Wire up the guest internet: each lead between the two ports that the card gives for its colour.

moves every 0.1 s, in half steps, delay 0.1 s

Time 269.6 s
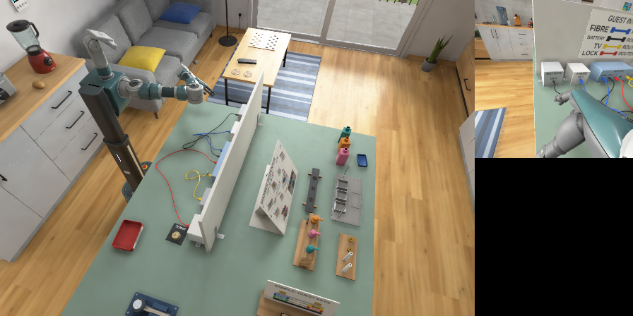C553 R446822639536587534569500428096t515488623i523606624m506606626r490540566l479539559e436766566

B500507467
B500509456
B500511446
B501513438
B501515431
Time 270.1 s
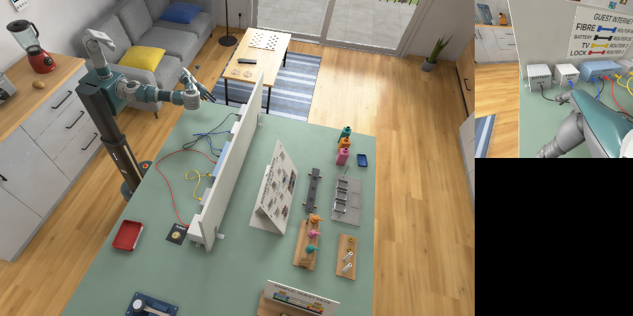C553 R450821623540587529560500420096t515488623i523606624m506606626r490540566l479539559e432766552

B501516424
B501516419
B502517416
B502517416
R497498500 B501518416
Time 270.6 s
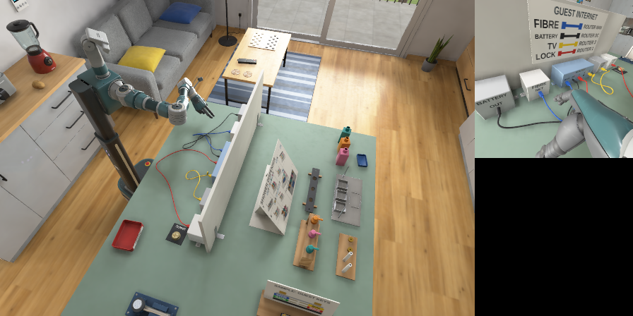C553 R451822583547587516533500406096t515488623i523606624m506606626r490540566l479539559e410766518

B501517418
B501516420
B502515426
B501514432
B501513441
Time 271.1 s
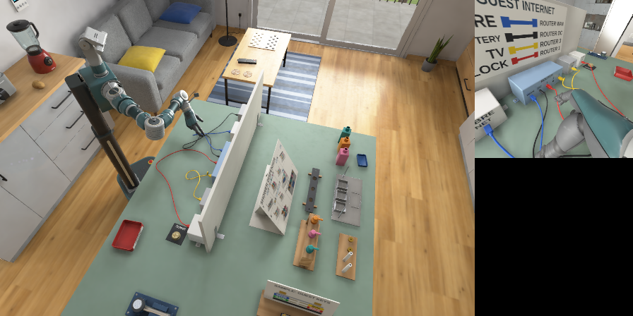C553 R442821549549587504508500400096t515488623i523606624m506606626r490540566l479539559e389766498

B500510449
B500508459
B500506470
B500504482
B500502492
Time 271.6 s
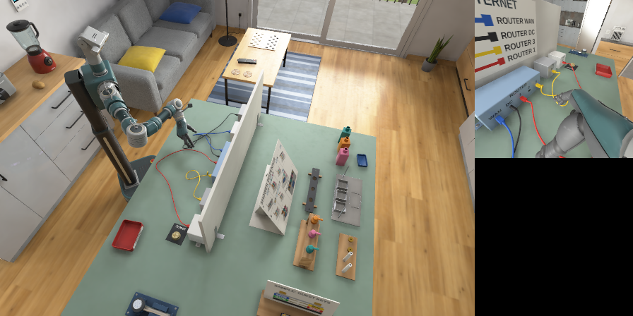C553 R431821528549587495491500400096t515488623i523606624m506606626r490540566l479539559e369766487

B500501493
B501501486
B501502474
B502503462
B502504452
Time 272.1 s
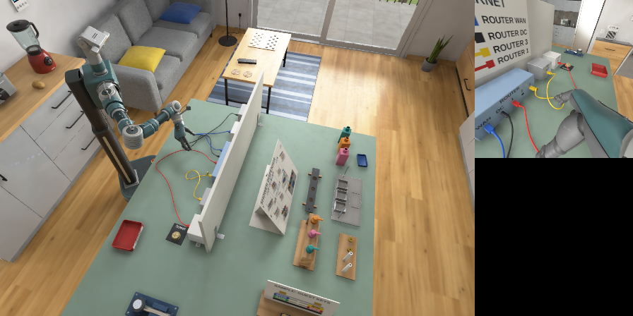C553 R428822522549587492485500401096t515488623i523606624m506606626r490540566l479539559e363766483

B503505444
B503505437
B503506430
B503506423
B503507419
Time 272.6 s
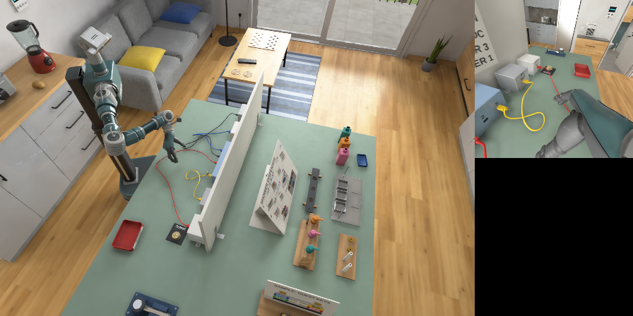C553 R413821499547587483467500406096t515488623i523606624m506606626r490540566l479539559e344766474

B504507416
B504507415
B504507414
B504507415
B504507417
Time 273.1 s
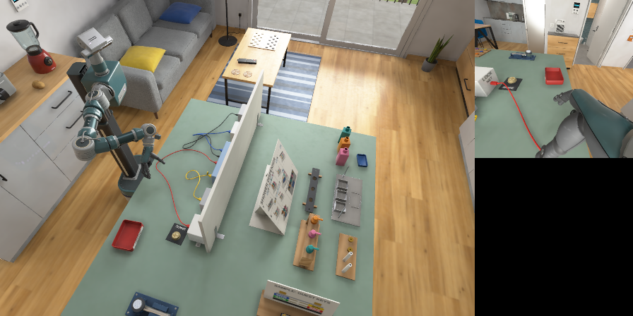C553 R382821471540587470441500419096t515488623i523606624m506606626r490540566l479539559e309766467

B504507421
B503506426
B503506433
B502505440
B502505449
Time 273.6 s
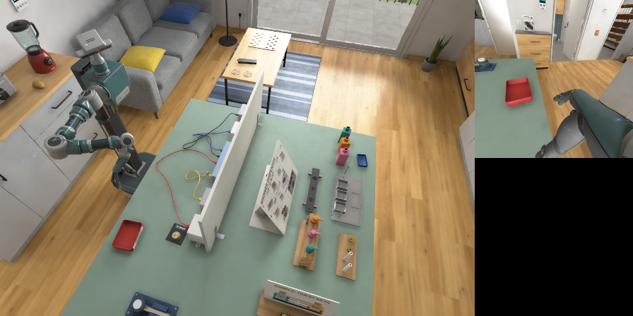C553 R347821454530587461421500438096t515488623i523606624m506606626r490540566l479539559e276766471

B502503458
B502503468
B501502478
B500501489
hold
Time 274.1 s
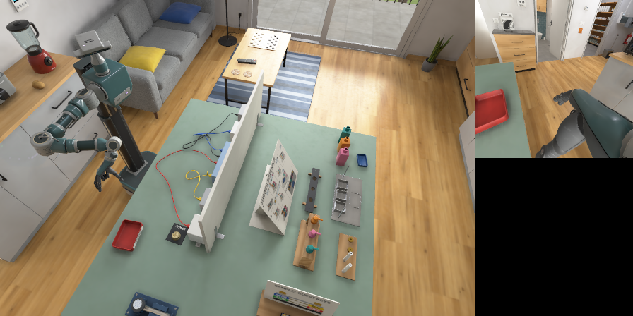C553 R328821449525587457413500450096t515488623i523606624m506606626r490540566l479539559e260766476

hold
R504502496500496500500t500504501i500499500m500499499
R510504488500490500500t500511501i500493501m500494499
R518508472501482501500t500516501i500488501m500488500
R527512459503474503500t500513500i500486500m500487500
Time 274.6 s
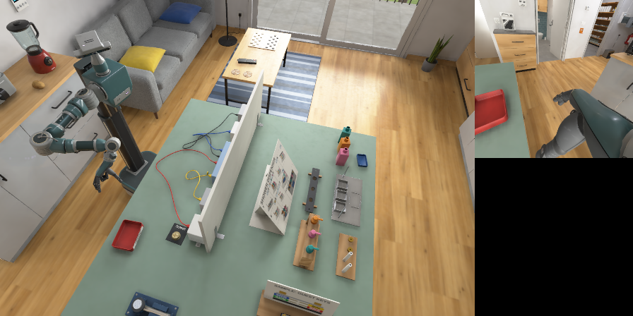C553 R329822448526587458415500448095t515493624i523603625m506604625r490540566l479539559e259766476

R535518446503466503500t500512500i500488500m500487500
R540520441503462503500t500513500i500488500m500488500
R541520438503460503500t500514500i500487500m500488500
R543518438503460503500t500511500i500488500m500488500
R542518437501460501500t500503500i500495500m500489500
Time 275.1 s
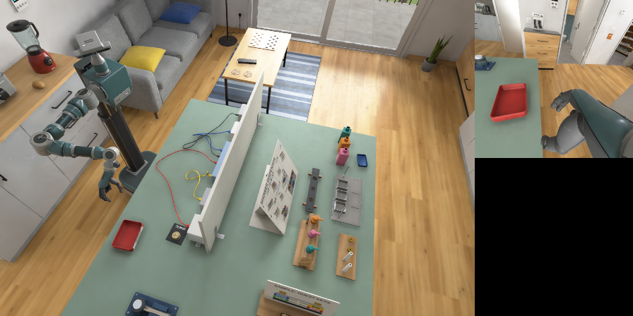C553 R338827435534589469433500426053t515515624i523582625m506583625r490540566l479539559e259766476

R544520435501460501500t500502500i500495500m500495500
R544520435500460503500t500499500i500499500m500501500
R545520439501460504500t500509498i500494499m500497499r500501499l500500499
R540518444501462504500t500501500i500498500m500498500r500501500l500500501
R536514450500468503500t500506499i500497500m500497500l500499500e532498490
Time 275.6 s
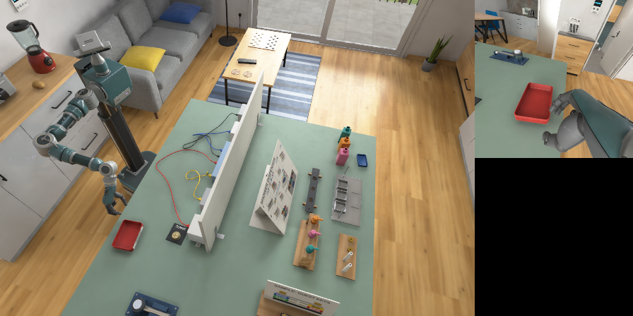C553 R350833417539591486465500406035t515523624i523572625m506574625r490540565l479539559e265767474

R525508466499476501500t501514497i499493499m500493498r500500497l500500498e526496492
R518502481500484500500t500498500i500501500m500500501r500499500l501500500
R506500492m500502501l500500501
R501500499t499490502i501505501
hold
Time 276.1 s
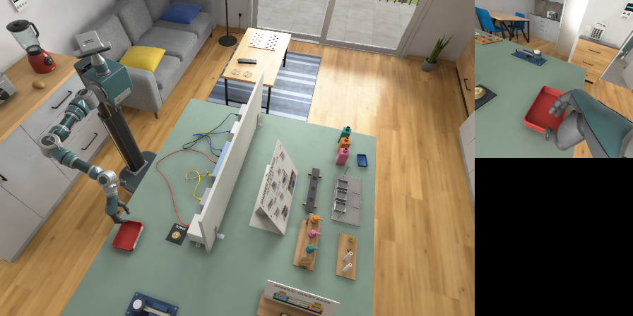C553 R355835410540591492480500402031t515525623i523571625m506571625r490540565l479539559e268766473

hold
hold
R506510503
R511522503
R518540505
R520550504
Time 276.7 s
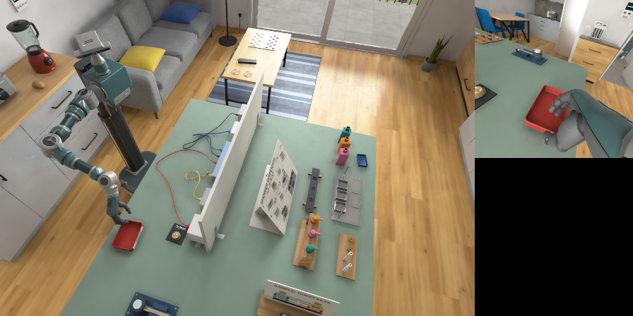C553 R356838410540591492480500402037t515521624i524573625m506573625r490540566l478539560e270767473

R517552503
R508544503
R503530503499500499500
R500518503
hold
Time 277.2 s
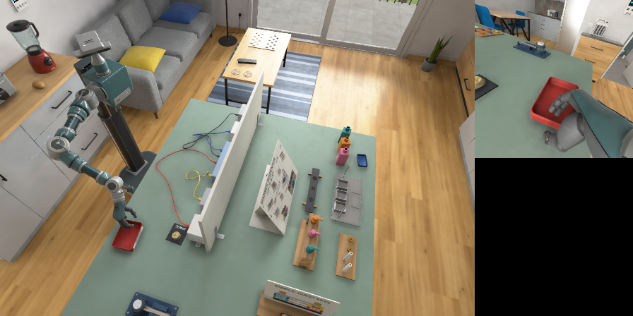C553 R360850410540591492480500402037t515521624i524573625m506573625r490540566l478539560e277771472

hold
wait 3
R497498503
hold
hold
hold
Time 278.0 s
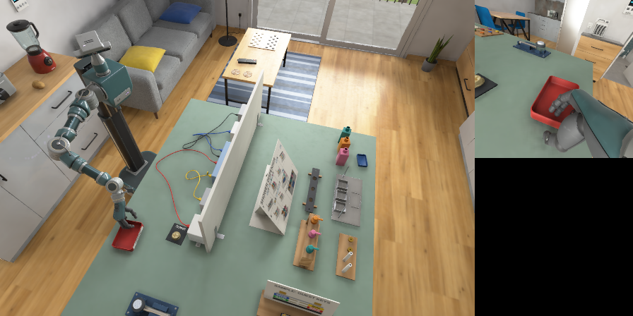C553 R359851410540591492480500402037t515521624i524573625m506573625r490540566l478539560e277771472

Rt500506500i500495500m500495500
hold
Ri500495500m500495500
Rt500504500i500495500m500495500
Rt500504500i500495500m500495500
Rt500504500i500494500m500495500
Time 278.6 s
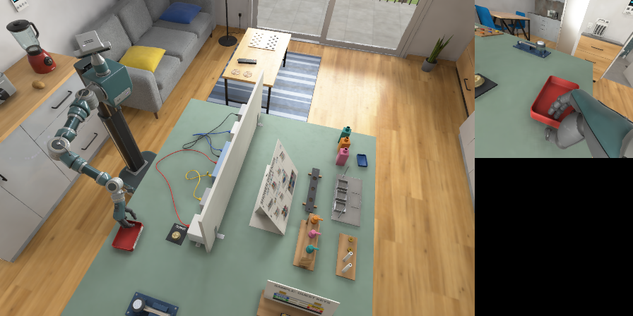C553 R359851410540591492480500402021t515528624i524565626m506565625r490540566l478539560e277771472

Rt500504500i500494500m500495500
Rt500504500i500494500m500495500
Rt500504500i500494500m500495500
Rt500504500i500494500m500495500
Rt500504500i500494500m500495500
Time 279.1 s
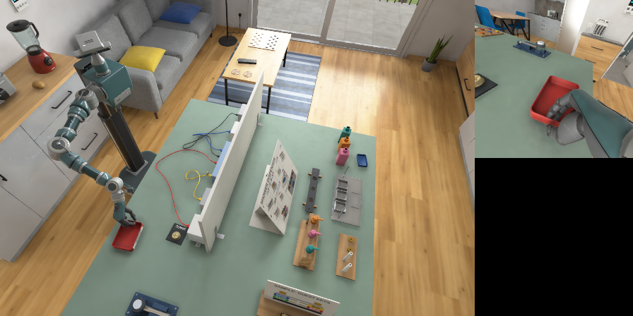C553 R359851410540591492480500402007t515534624i524556626m506557626r490540566l478539560e277771472

Rt500505500i500494500m500494500
Rt500505500m500495500
Rt500502500m500499500
R499498501t501509497i498494498m500497498r500501499l501500499
Rt502517493i497490496m499493495r500500497l501500497
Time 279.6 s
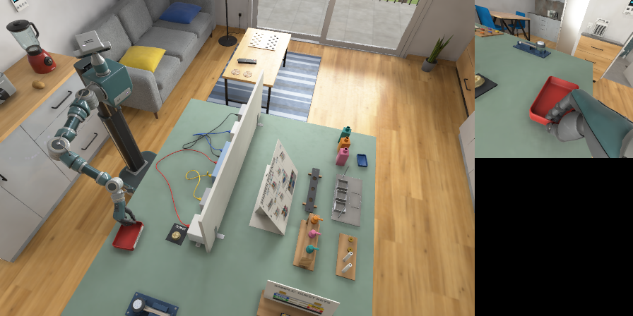C553 R359851410540591492480500402000t515537625i525552626m506553626r490540566l478539560e277771472

Rt502523490i496488495m499490494
Rr500500497l501500497
R498494504t503523491i496488495m500490495r500500497l501500497
R498490504t503522491
R501478507m499490495r500500497l500500498
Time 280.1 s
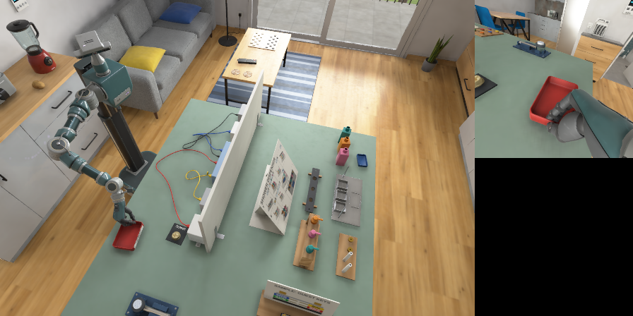C553 R359850410540591492480500402000t515539624i522551626m507552625r491540561l480539555e277771472

R504464510i498487495r499500497l500500498
R508450517
R512440525
R521438540r500501499l500501499
R530444556500502500500
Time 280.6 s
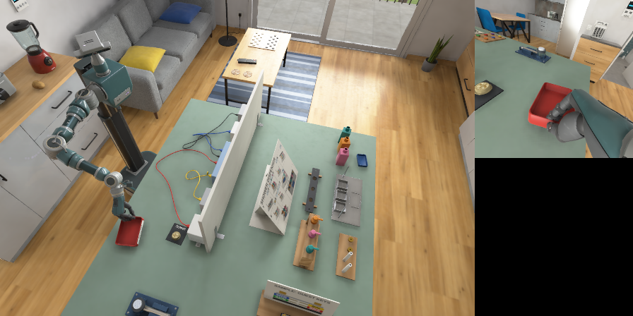C553 R361840413540591492480500402000t515539624i523551626m506552625r490539558l479539553e274769472

R541456574e517484495
R552468588r500501499l500501499
R557476597
R557482600499502501500
R557484600r500501499l500501499
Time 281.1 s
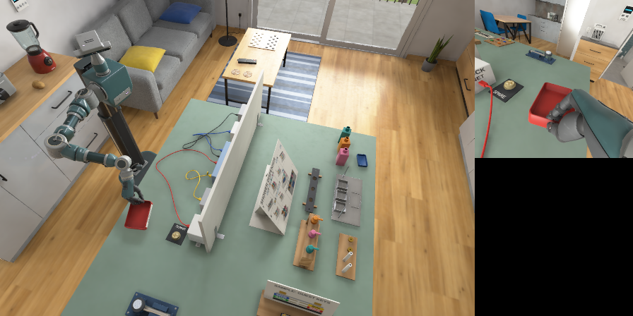C553 R374830435540591491479500402000t515539624i523551626m506552625r490541557l478541552e280765471

R560488603500502500500
R561492601
R561496601500502500500r499502499
R561498601
R563498603500502500500e590494512
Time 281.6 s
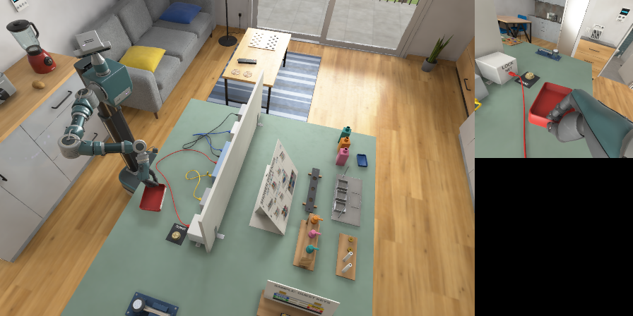C553 R390829461540591490477500403000t515539624i523551626m506551625r490543555l478542551e298766472

R563498603e593494518
R563498603500502500500e594500525
R561498601e594506530
R561498601500502500500e596504539
R561498601
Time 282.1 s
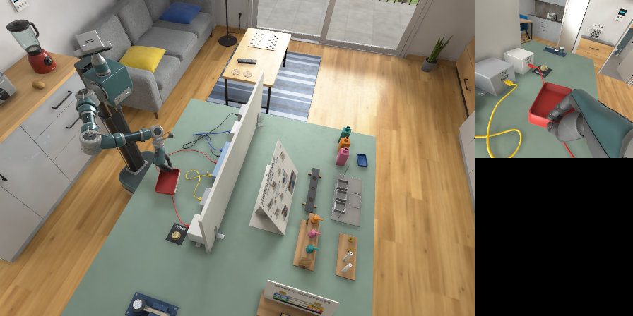C553 R406829486539591489475500403000t515539624i523551626m506552625r490543555l478542551e323766479

R560500603500502500500
R558500598
R556500596500502500500
R553502590
R548504584
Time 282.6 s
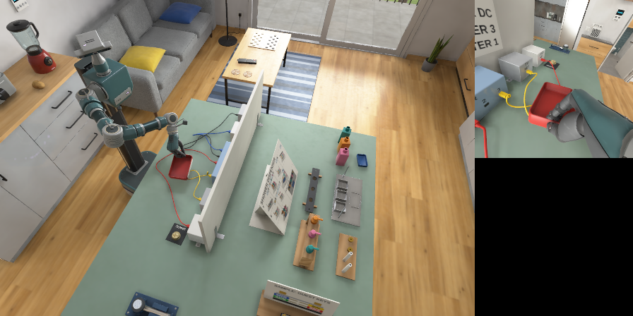C553 R421829510539591489474500404000t515539624i523551626m506551625r490543555l478542551e344768493

R546506580
R544506577500502500500
R543508572
R540512567499502499500
R533520554
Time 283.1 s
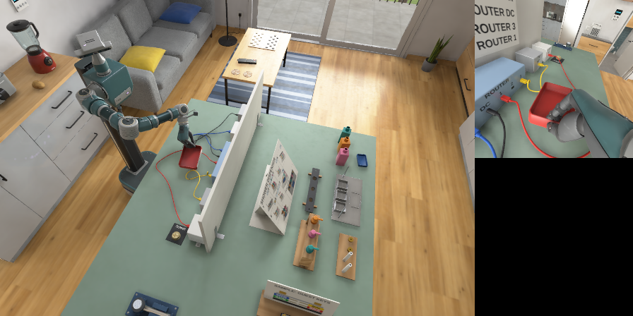C553 R431831527539592489473500404000t515539624i523551626m506552625r490543555l478542551e356771506

R523526539i498488495m499489494
R515526525
R508518514
R503512506i497492497
Ri497493497m497488493
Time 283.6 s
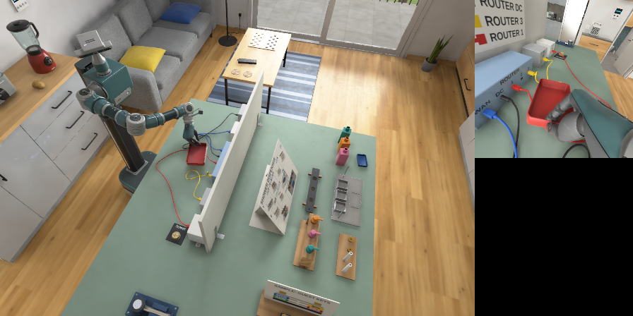C553 R436837534539591488472500404000t515538624i524549625m508551625r490543555l478542551e361775515

hold
hold
hold
hold
Rt504523491m496488493
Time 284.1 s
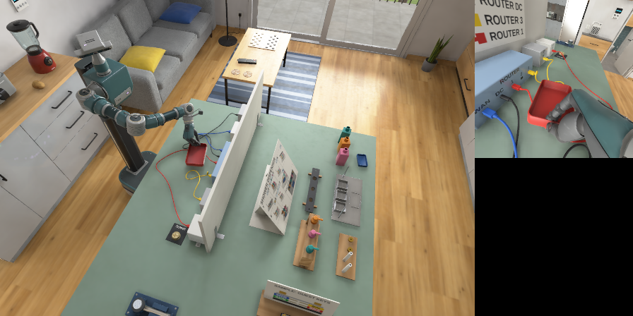C553 R436838534539591488472500404000t515538624i524550625m509551625r490543555l478542551e361775516

hold
hold
R499500501
hold
hold
hold
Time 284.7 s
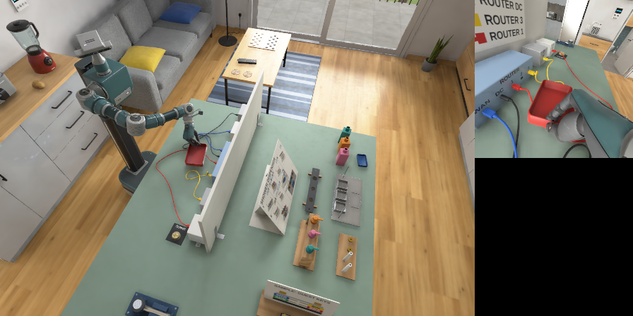C553 R436838534539591488472500404000t515538624i524550625m509551625r490543555l478542551e361775515

R500504503500502500500
R500510503500506500500
R499518501500510500500t504524490
R497526500500512500500
R496530496500512500500
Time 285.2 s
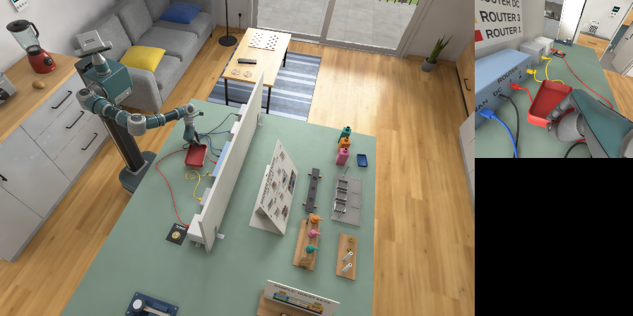C553 R437840534539591487469500405000t515538624i524550625m509551625r490543555l478542551e362777517

R493528493500510500500
R493522487
R494520484499504501500t505524490i498493498
R494518484
R495518491500502500500
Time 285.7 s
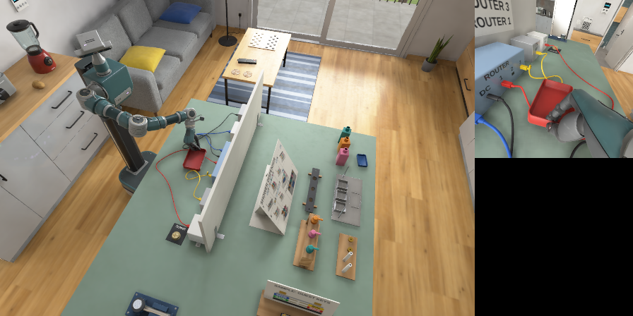C553 R435847531537591484462500408000t515538624i524550625m509551625r490543555l478542551e362781518

R496518496
R497516497
R497512500
R497512500
hold
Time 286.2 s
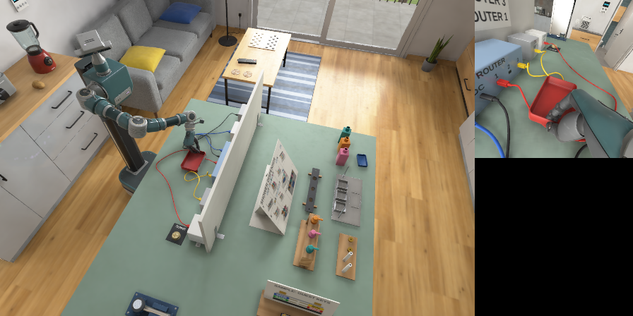C553 R435850529538591484461500408000t516538624i524551626m509551625r490543555l478542551e361782518

hold
hold
R499504499
R497498497
R495492491500498500500
R494490484
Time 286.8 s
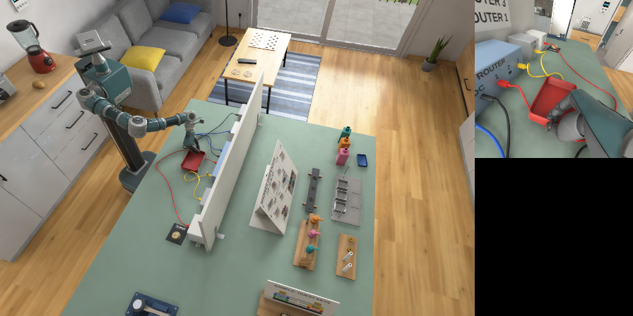C553 R435849529538591484461500408000t516538624i524551626m509551625r490543555l478542551e361782517

R492486480500496500500
R492492477500496500500
R494502481500496500500
R496510487
R497516494
